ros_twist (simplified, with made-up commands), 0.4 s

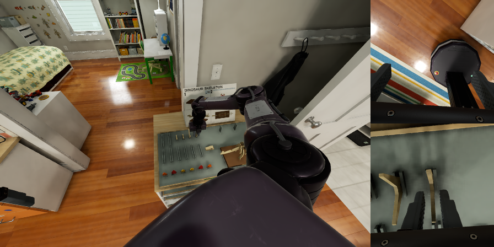R 476 -460 865, 0 0 -100, -49 -87 0, 20. L 420 276 1220, 0 0 -100, 0 -100 0, 110. Base. Head -40 48. Camera 117 -52 1587, 51 -43 -75, -64 -77 0

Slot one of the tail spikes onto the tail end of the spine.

right_twist: {linear: {x: 0.000, y: 0.000, z: 0.001}, angular: {x: 0.00, y: 0.01, z: 0.00}}
right_gripper: {position: 0.000}
left_twist: {linear: {x: 0.000, y: 0.000, z: 0.000}, angular: {x: 0.00, y: 0.00, z: 0.00}}
left_gripper: {position: 0.110}
cmd_vel: {linear: {x: 0.000, y: 0.000}, angular: {z: 0.000}}
head: {pan: 0.00, tilt: 0.00}
